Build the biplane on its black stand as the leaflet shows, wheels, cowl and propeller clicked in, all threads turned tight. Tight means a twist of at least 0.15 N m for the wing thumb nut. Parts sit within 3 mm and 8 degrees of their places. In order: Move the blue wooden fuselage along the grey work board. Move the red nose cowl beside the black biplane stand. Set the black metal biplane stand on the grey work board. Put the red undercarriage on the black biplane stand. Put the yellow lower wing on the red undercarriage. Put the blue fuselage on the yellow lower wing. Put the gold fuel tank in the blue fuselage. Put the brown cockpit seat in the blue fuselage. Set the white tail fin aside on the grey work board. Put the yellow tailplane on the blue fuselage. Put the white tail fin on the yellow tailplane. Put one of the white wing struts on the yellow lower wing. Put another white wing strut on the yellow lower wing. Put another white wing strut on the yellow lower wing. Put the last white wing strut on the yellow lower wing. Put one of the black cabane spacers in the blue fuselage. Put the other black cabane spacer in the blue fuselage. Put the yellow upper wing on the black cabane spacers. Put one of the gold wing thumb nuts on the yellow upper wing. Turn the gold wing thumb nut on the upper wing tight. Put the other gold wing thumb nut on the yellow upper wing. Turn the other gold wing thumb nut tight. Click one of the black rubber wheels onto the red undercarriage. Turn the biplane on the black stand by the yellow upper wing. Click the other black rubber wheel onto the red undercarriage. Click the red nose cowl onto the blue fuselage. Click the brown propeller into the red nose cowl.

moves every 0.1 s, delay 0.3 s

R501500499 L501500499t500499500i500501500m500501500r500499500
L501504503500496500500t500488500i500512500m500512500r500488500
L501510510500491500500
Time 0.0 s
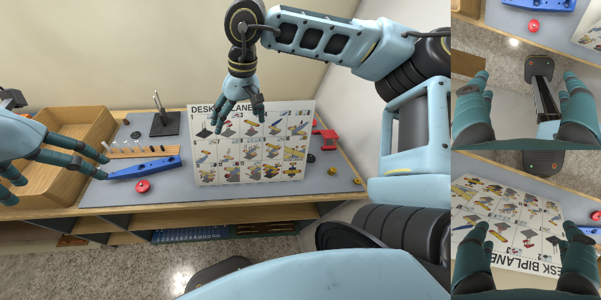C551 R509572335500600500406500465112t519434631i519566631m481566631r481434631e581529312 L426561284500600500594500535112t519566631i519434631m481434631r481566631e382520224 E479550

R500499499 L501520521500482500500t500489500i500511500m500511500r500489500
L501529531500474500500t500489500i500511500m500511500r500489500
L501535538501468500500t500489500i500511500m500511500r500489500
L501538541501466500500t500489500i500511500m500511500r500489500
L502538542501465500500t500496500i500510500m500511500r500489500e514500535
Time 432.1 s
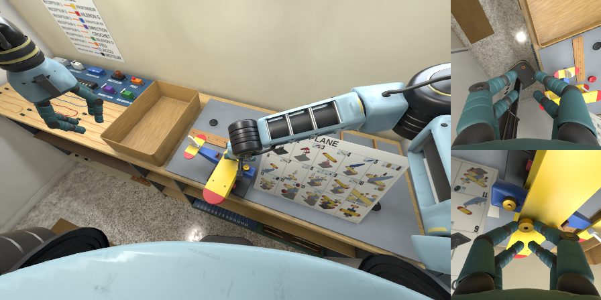C557 R513620322504592539401500511018t519483631i519517631m481508628r481492628e582541294 L417568315500600500567500574026t519521631i519479631m481479631r481521631e375543259 E505557

R504499496500554500500
R505499495500564500500
R504499494500569500500
R503499493500571499500
R502499493500572499500
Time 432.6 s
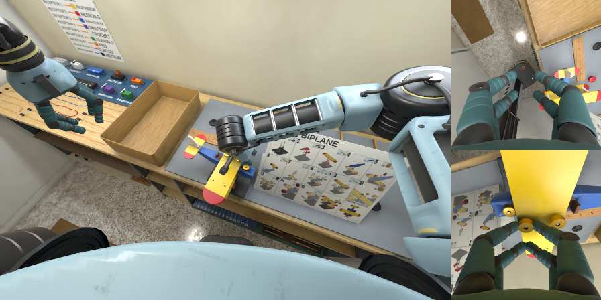C557 R515620321526592528428500569017t519484630i519517631m481506627r481494627e573545297 L417568315500600500567500574026t519521631i519479631m481479631r481521631e375543259 E505557

R501499493500572500500
R499499493500572500500
R498499494500572500500
R497499495500572500500
R496499496500572500500
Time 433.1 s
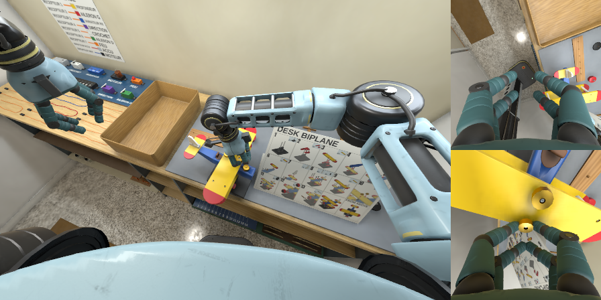C557 R516620317537592489528501596017t518483630i519517631m481506627r481494627e566552298 L417568315500600500567500574026t519521631i519479631m481479631r481521631e375543259 E505557

R496499497500572500500
R495499498500573500500
R495499499500573500500
R496499501500573500500
R496499502500572500500
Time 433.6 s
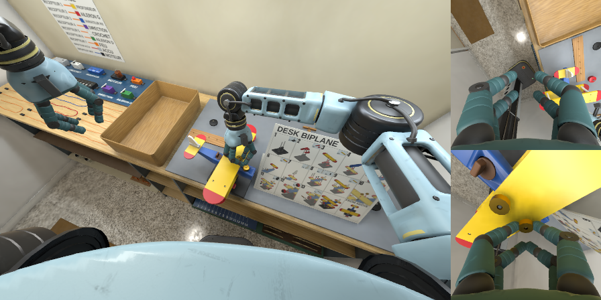C557 R513620315507592461598500518017t518484630i519517631m481506627r481494627e574557297 L417568315500600500567500574026t519521631i519479631m481479631r481521631e375543259 E505557

R497499503501572500500e541498483
R498499504501572500500
R499499505501573501500
R500499505500572501500
R502498505500572501500
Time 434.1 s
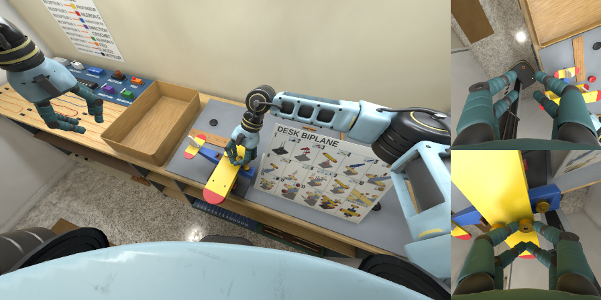C557 R510620316470592476561499421017t518484630i519517631m481506627r481494627e591558290 L417568315500600500567500574026t519521631i519479631m481479631r481521631e375543259 E505557

R503499505500572501500
R503499504501572501500
R504499504501572500500
R505499503501570500500e483503511
R505499502501561501500e480505512
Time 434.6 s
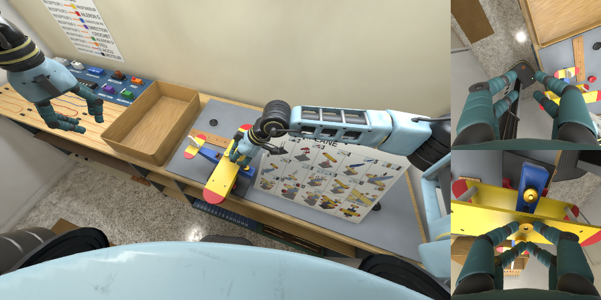C557 R510620320465592516457499410017t518484630i519517631m481506627r481494627e600556285 L417568315500600500567500574026t519521631i519479631m481479631r481521631e375543259 E505557

R504499501501547501500e481505511
R503499500501528501500
R502499499500513500500
R502499499500504500500
hold
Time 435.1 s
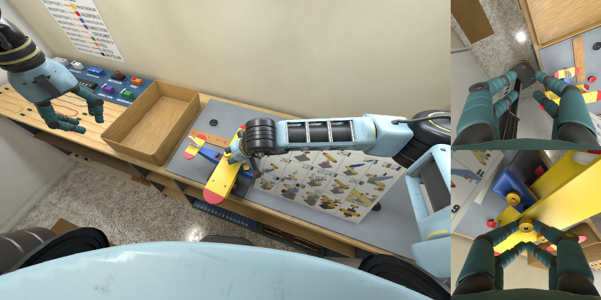C557 R512620322487592537405500468017t518484630i519517631m481506627r481494627e594558289 L417568315500600500567500574026t519521631i519479631m481479631r481521631e375543259 E505557

hold
Rt500507498i500487496m500495498r500505498
R501499498500497500500t500499500i500499500m500499500r500499500
R500498498500488500500t500498500i500502500m500502500r500498500
R499498498500476500500t500496500i500504500m500504500r500496500
R498498497500458500500t500496500m500504500
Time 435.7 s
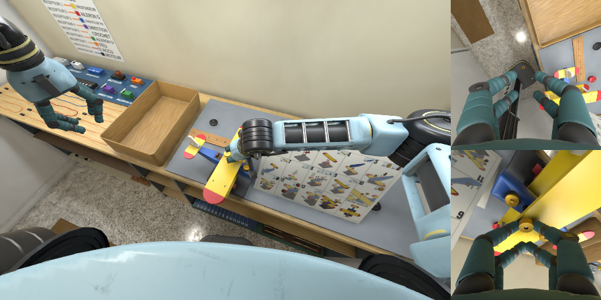C557 R512620322489592537403499474018t519483631i519518632m481506627r481494628e593558289 L417568315500600500567500574026t519521631i519479631m481479631r481521631e375543259 E505557

R498498496500444500500t500498500m500507501r500494501e519490489
R498498495500435501500m500509502r500491502e516491490
R498497495501432501500m500509502r500491502e510492494
R499498494501431501500t500499500m500507502r500492502
R499498494501430501500m500505502r500495502
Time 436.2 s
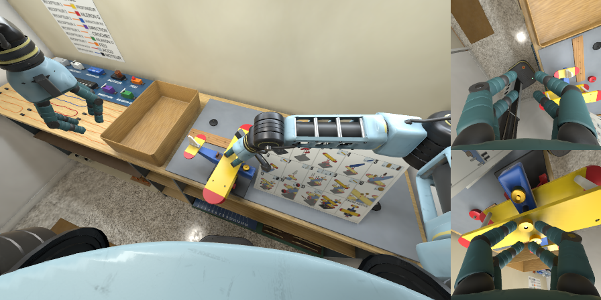C557 R510619320470593523438499421026t519479631i519521632m481513628r481487628e599555286 L417568315500600500567500574026t519521631i519479631m481479631r481521631e375543259 E505557

R500499493500430501500
R501499493500430501500m500502501r500498501
R503499493500430501500
R504499494500430501500m500501500
R505499494500430501500
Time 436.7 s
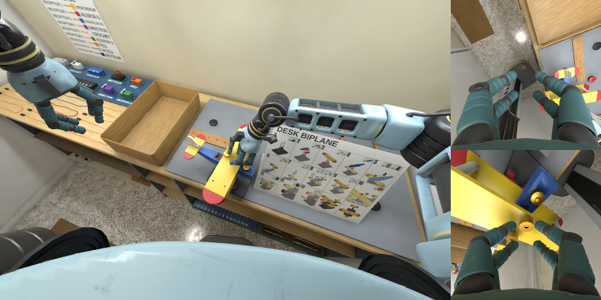C557 R509619317464592485538499407028t519478631i519522632m481521631r481479631e595556288 L417568315500600500567500574026t519521631i519479631m481479631r481521631e375543259 E505557

R505499495500430501500
R506499497500430501500
R507499498501430500500
R507499500501430500500
R507499501501430500500
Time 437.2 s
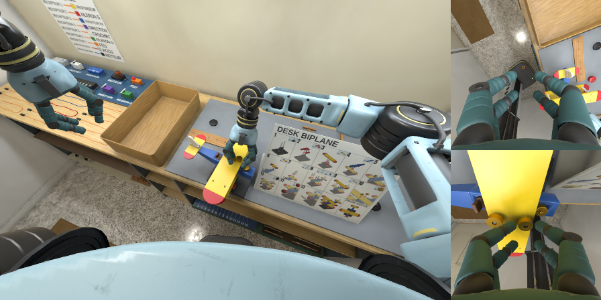C557 R512619315495592461599500488028t519478631i519522632m481522631r481478631e579557295 L417568315500600500567500574026t519521631i519479631m481479631r481521631e375543259 E505557

R506499502500431500500
R505500503500431500500
R504499504500431500500
R503500504500431500500
R501499504501431500500e503483501
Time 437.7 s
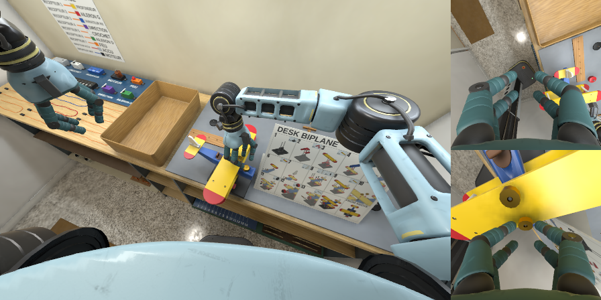C557 R515619316531592477559501581028t519478631i519522632m481522631r481478631e567554298 L417568315500600500567500574026t519521631i519479631m481479631r481521631e375543259 E505557

R500500504500431500500e510483499
R499500504500431500500e514483498
R499501504500431500500
R498501503500431500500
R497501502500433500500
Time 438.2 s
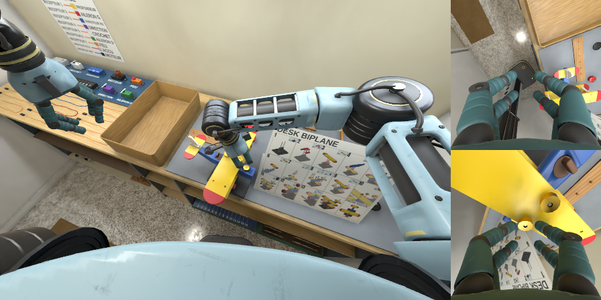C557 R516619319537592513468500595028t519478631i519522632m481522631r481478631e568549298 L417568315500600500567500574026t519521631i519479631m481479631r481521631e375543259 E505557

R497501501500442500500
R497501500500455500500
R498500499500473500500
hold
hold
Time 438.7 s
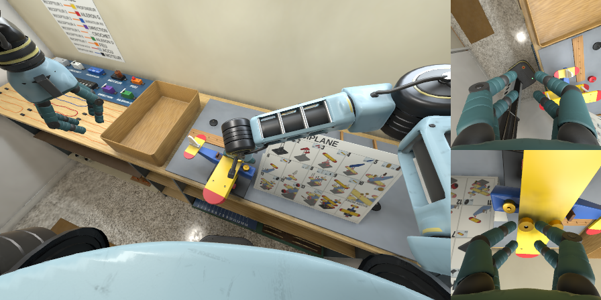C557 R514620322510592538403500525028t519478631i519522632m481522631r481478631e579542296 L417568315500600500567500574026t519521631i519479631m481479631r481521631e375543259 E505557

hold
hold
Rt500504500i500494499m500495500r500505500
R502499499
R502499499500501501500t500504500i500494499r500505500
Rt500504500i500499500m500495500r500505500
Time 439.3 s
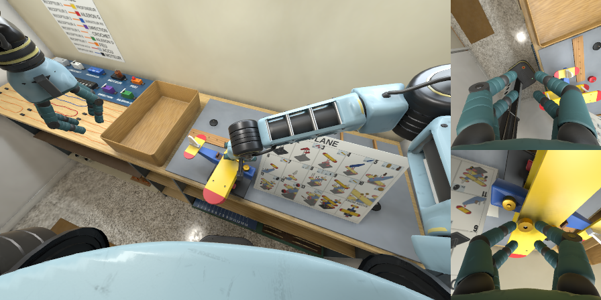C557 R513620322504592539400500509027t519478631i519522632m481522631r481479631e582541294 L417568315500600500567500574026t519521631i519479631m481479631r481521631e375543259 E505557

R502499499500501500500t500502500r500503500
R502499499500502500500t500504498i500491497m500493497r500507497
R502500499500507500500t500509497i500481493m500486494r500514494
R502500498500514500500t500513494i500475488m500481490r500520490
R503499498500527500500t500512495i500476489m500486493r500515492
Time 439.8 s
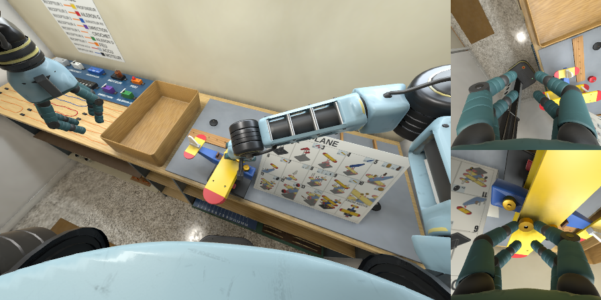C557 R513619322504592539401500510021t519482631i519519632m481515631r481485631e582541294 L417568315500600500567500574026t519521631i519479631m481479631r481521631e375543259 E505557

R504499497500540500500t500514495i500476489m500488494r500512494
R505499496500554500500
R505499495500563500500
R504499494500569500500m500489495
R504499493500571500500
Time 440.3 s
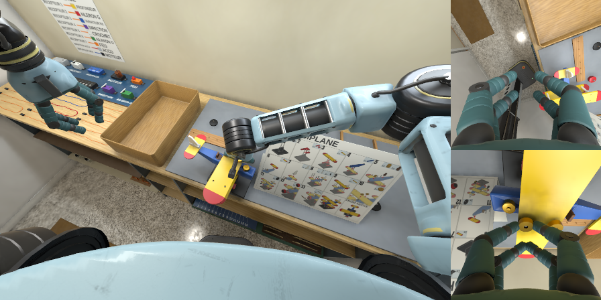C557 R514620322515592536408500538017t518484630i519517631m481506627r481495627e578543296 L417568315500600500567500574026t519521631i519479631m481479631r481521631e375543259 E505557

R502499493500572500500
R501499493500572500500
R500499493500572499500
R499499493500572499500
R497499494500572500500
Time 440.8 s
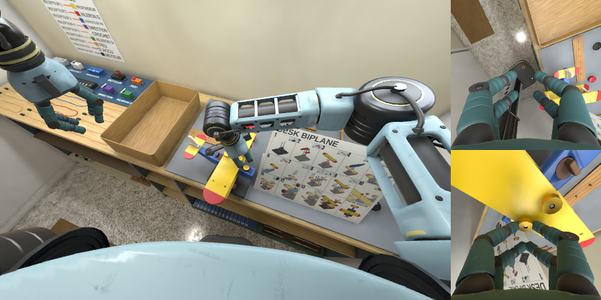C557 R516620318538592501496501600016t518483631i519516631m481506627r481495627e567551298 L417568315500600500567500574026t519521631i519479631m481479631r481521631e375543259 E505557

R496500495500571500500
R496500496500571500500
R495499498500572500500
R495499499500572499500
R495499500500570500500
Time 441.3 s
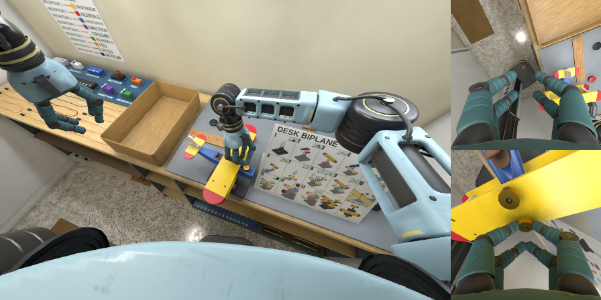C557 R515620315522592468581501558016t518483631i519516631m481506627r481495627e569556298 L417568315500600500567500574026t519521631i519479631m481479631r481521631e375543259 E505557

R497499501500556500500e532500489
R501500499500498500500
hold
hold
hold
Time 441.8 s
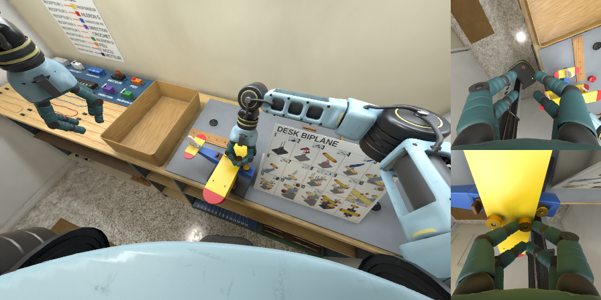C557 R511620315482592465590500455016t518483631i519516631m481506627r481495627e584559294 L417568315500600500567500574026t519521631i519479631m481479631r481521631e375543259 E505557

hold
R501500500501507500500
R500500500501518500500
R499500501501531500500
R498500502501542500500
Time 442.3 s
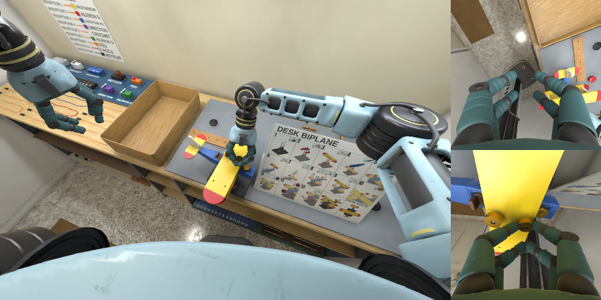C557 R512620315491592461597500476016t518484631i519516631m481506627r481495627e581558295 L417568315500600500567500574026t519521631i519479631m481479631r481521631e375543259 E505557

R498500503501552500500
R498500504500559501500
R499499504500563501500
R500499505500565501500
R501500505500565501500
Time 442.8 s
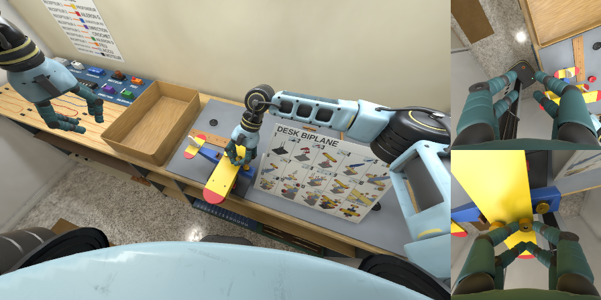C557 R510620316472592474569500428016t518484631i519516631m481506627r481495627e591559290 L417568315500600500567500574026t519521631i519479631m481479631r481521631e375543259 E505557

R502499505500565501500
R503499505500564501500
R504499504500564501500
R505500503501564501500
R505500503501563501500
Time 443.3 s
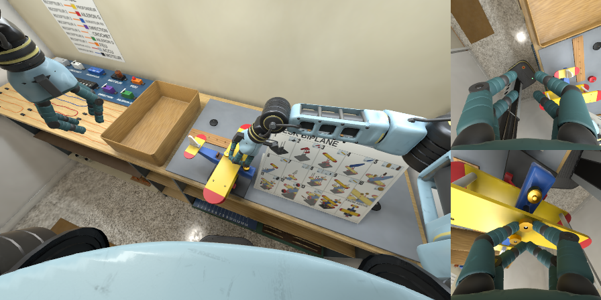C557 R509620319463592508479500402016t518484631i519517631m481506627r481495627e600557285 L417568315500600500567500574026t519521631i519479631m481479631r481521631e375543259 E505557

R505499502501554501500
R505499501501542501500i499477490
R503499500501525501500
hold
R502500499500503500500
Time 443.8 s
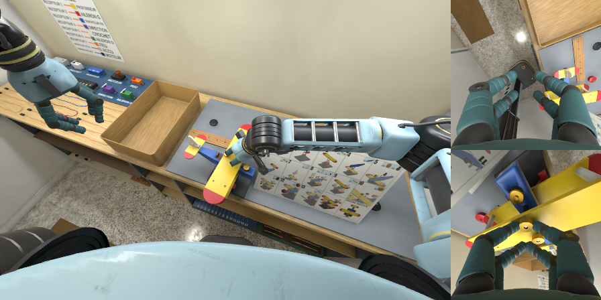C557 R511620322483592535410500456016t518484631i519517631m481506627r481495627e595560288 L417568315500600500567500574026t519521631i519479631m481479631r481521631e375543259 E505557

Ri499476489
Ri499477490
Rt500510496i499482493m500491496r500509496
Rt500504499i500494498m500497499r500503499
R501499498500498500500t500499500i500501500m500501500r500499500
R500499498500488500500t500497500i500503500m500503500r500497500
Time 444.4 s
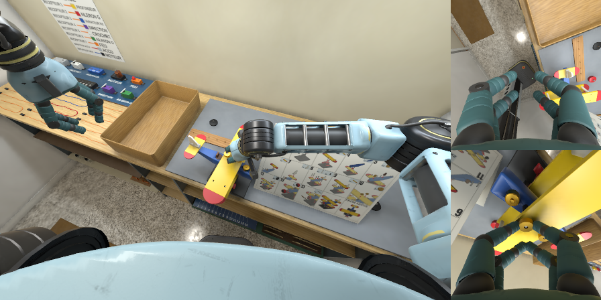C557 R512620322488592538404500471017t518484631i519517631m481506627r481494627e593561288 L417568315500600500567500574026t519521631i519479631m481479631r481521631e375543259 E505557

R499499498500476500500t500495500i500504500m500505500r500495500
R498499497500458500500t500494500i500505500m500510502r500490502e517490491
R497498495500444500500t500497500m500511502r500489502
R498497495500435500500i500500499m500509502r500490502
R498497494500431500500i500499500m500506502
R499497495501430500500r500496501
